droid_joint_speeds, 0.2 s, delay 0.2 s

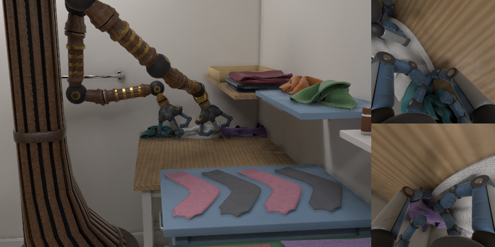R joints -15 47 -61 40 17 -59 -18, 789 165 757, 44 -1 -90, 17 98 7, 22, tips 0 -18 175, 34 0 132, -2 23 178, -34 0 133. L joints -30 -11 24 108 4 -74 83, 571 219 761, 40 -4 -92, -24 -97 -6, 2, tips 0 7 177, 34 0 132, 2 -14 180, -34 0 132. Torso joints 474. Camera 45 -1943 1282, 25 95 -20, 97 -26 -1

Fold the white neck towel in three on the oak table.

[0.00, 0.00, 0.00, 0.00, 0.00, 0.00, 0.00, 1.00, 0.000, 0.026, -0.004, 0.000, 0.000, 0.000, -0.005, -0.009, -0.001, 0.000, 0.000, 0.000, 0.00, 0.00, 0.00, 0.00, 0.00, 0.00, 0.00, 1.00, 0.000, 0.000, 0.000, 0.000, 0.000, 0.000, 0.000, 0.000, 0.000, 0.000, 0.000, 0.000, 0.000]
